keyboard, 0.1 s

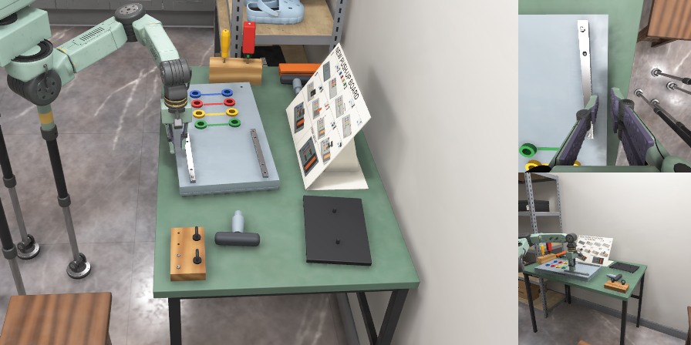R -173 1106 1433, 0 100 1, -98 1 -17, 19. Base. Camera 1197, 4 64 77, 100 -6 0

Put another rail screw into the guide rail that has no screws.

> a3 s24
